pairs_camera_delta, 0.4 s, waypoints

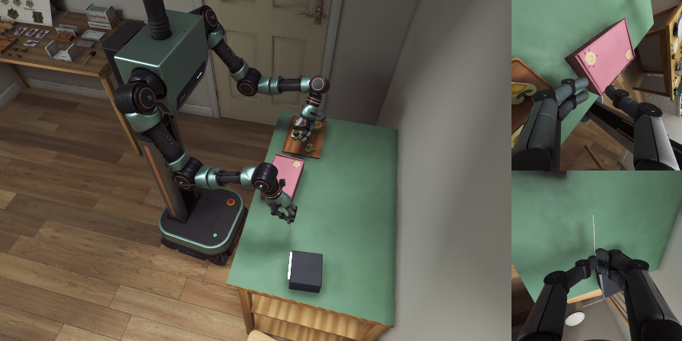R 115 172 1258, 36 65 67, 90 -5 -44, 0, tips 0 -6 144, 12 6 146, -12 6 146. L 188 -143 1490, -33 90 29, -70 -3 -72, 24, tips 0 21 145, 12 -20 147, -12 -20 147. Base. Camera 1261, -3 -61 -79

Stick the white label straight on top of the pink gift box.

R: position x=+3 y=-24 z=+18 rotation rx=+1.4 ry=-0.5 rz=+0.0 thumb thumb_x=+0 thumb_y=+22 thumb_z=-13 index index_x=+0 index_y=-16 index_z=-9 middle middle_x=+0 middle_y=-18 middle_z=-10 | L: position x=+0 y=+0 z=+0 grip=+1 thumb thumb_x=+0 thumb_y=+0 thumb_z=+0 index index_x=+0 index_y=+0 index_z=+0 middle middle_x=+0 middle_y=-1 middle_z=+0 | base forward=+0 left=+0 turn_left=+0.0
